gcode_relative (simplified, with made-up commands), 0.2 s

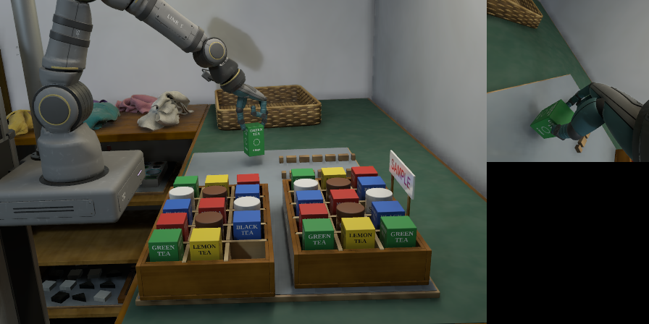R 464 177 113, 0 0 -100, 94 35 0, 25, tips 13 13 104, 13 63 105, 6 38 54. Base. Camera 477 -1046 415, -3 95 -31, 100 2 -4

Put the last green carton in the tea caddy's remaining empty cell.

G91 G1 X-0.6 Y-40.9 Z14.9 A0.0 B-0.1 C-1.7 S9.3
